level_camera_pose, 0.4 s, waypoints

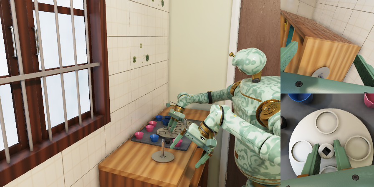R 185 562 1382, -43 88 -21, -43 0 90, 25. L 172 445 821, -54 82 15, -79 -57 22, 110. Base. Camera 609, 0 23 97, 100 1 0
R546641596457588479457500590025 L543611455446582515421443522110 B500500500

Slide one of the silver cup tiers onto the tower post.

R542626580457588479456500590015
